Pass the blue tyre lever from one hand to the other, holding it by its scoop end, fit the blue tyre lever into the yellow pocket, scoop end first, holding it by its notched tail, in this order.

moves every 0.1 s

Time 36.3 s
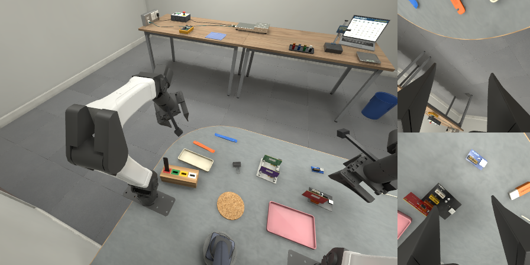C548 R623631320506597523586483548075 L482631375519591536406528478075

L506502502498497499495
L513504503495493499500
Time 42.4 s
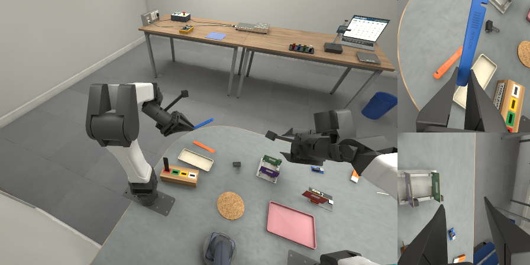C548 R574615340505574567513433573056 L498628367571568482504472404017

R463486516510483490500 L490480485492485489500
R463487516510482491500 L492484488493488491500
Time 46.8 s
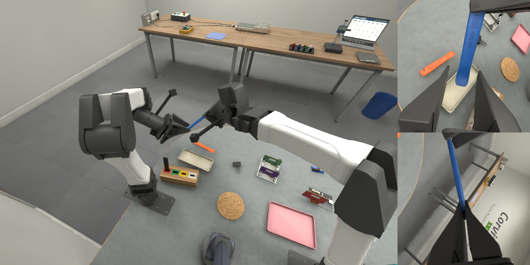C548 R507608369469546583440423521004 L495623363580559488514463408040

R502500501 L498497501
R503498502 L494494501
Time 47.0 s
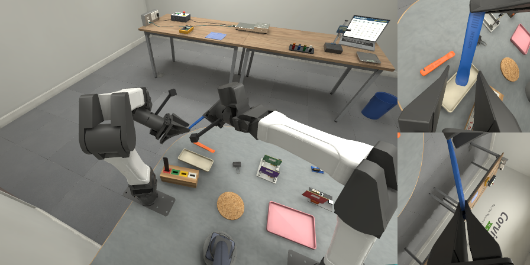C548 R507608369470546583440423521004 L494622363580559488514463408040

R503497500502499500500 L491491506
R502496496504495498500 L491489513
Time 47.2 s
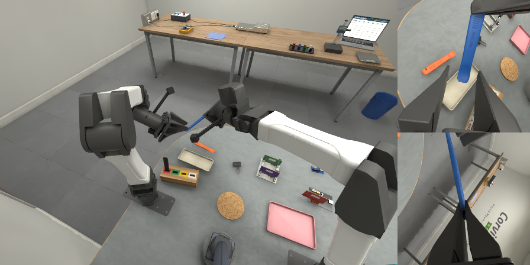C548 R507608369469546583439423520004 L493621364581558488514463408040

R499496492507491497500 L496491521
R494497487510487495500 L505494526
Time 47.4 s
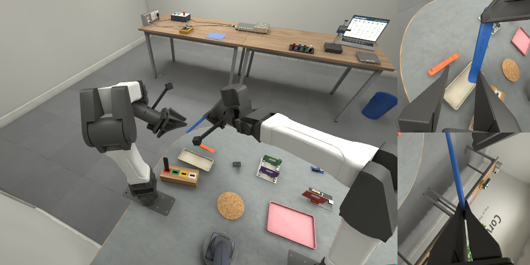C548 R507607367465543583436424513004 L492619369581558488514463408040

R490499484511485495500 L509498525
R489500483512484494500 L509499518
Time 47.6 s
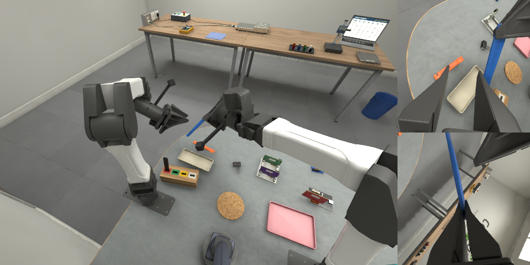C548 R505608364458539582433426501004 L494619373580559488513463408040

R488500481512483494500 L505499510
R488500481512483494500 L503499505
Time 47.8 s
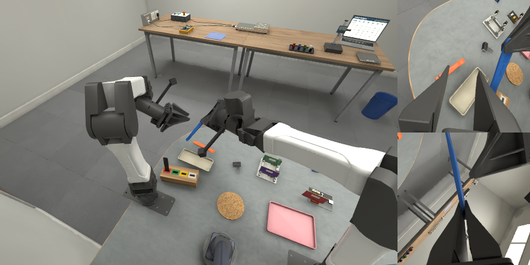C548 R503608361451535580430430488004 L495619374580559488513463408040

R488500480513483494500
R488501480513484494500
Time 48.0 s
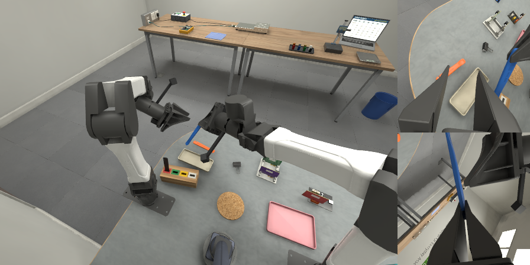C548 R501609357444531577429434476004 L495619374580559488513463408040

R488502480513484494500
R487502481512483495500
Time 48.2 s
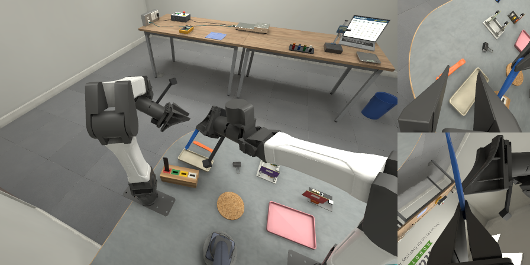C548 R499610354438528573429439464004 L495619374580559488513463408040

R488501481512483495500
R488501480512483494500
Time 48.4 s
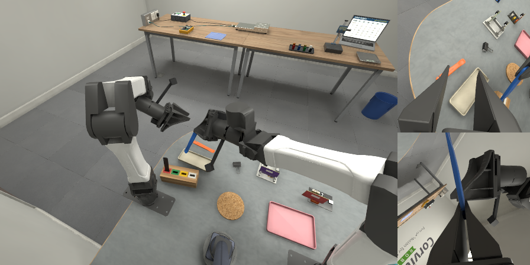C548 R497610350431525568432445452004 L495619374580559488513463408040

R489501480512483494500
R488500480512483494500
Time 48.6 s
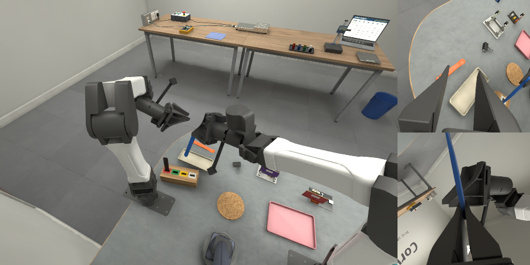C548 R495611347425524562435451441004 L495619374580559488513463408040

R488500480513483494500
R489500479513483494500
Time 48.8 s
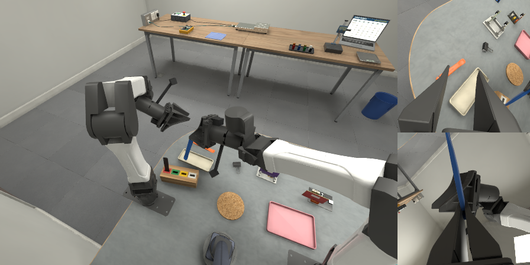C548 R493612343420523556440459431004 L495619374580559488513463408040

R489501479513484495500
R489501479512484495500
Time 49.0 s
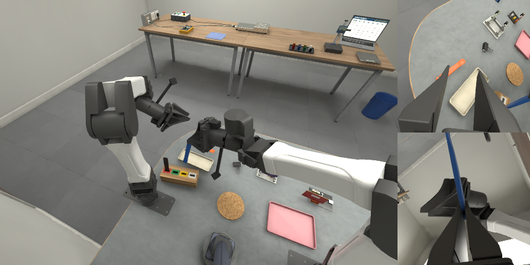C548 R491612339416522549446466423004 L495619374580559488513463408040

R489501480512483494500
R489502480512483494500
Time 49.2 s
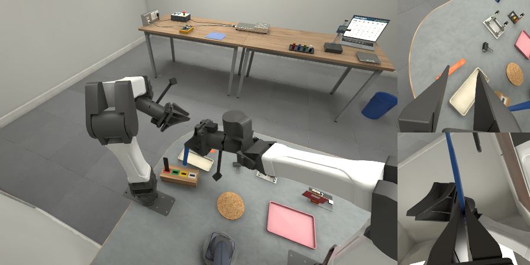C548 R489613335412522541454475415004 L495619374580559488513463408040

R490503480512484494500
R491503481512484494500
